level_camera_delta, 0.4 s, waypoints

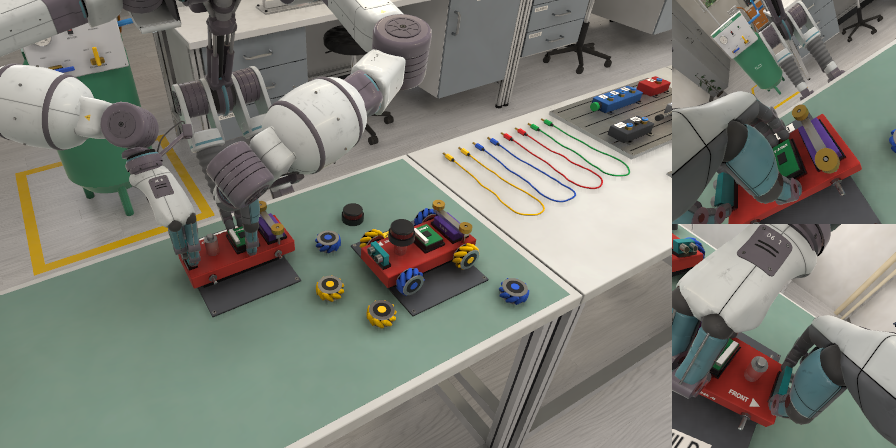R -296 695 756, 3 100 -3, 50 -4 -87, 25, tips 22 26 153, 24 88 155, 9 56 79. L -196 704 813, 0 100 0, 49 0 -87, 66, tips 21 -15 153, 33 -101 155, 9 -101 155. Base. Camera 780, -1 64 77, 100 1 0

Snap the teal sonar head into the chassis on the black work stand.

R500507500503500495485t506534490i505465488m500500500 L501508499500500499506t500503499i500500500m500494501 B500500500
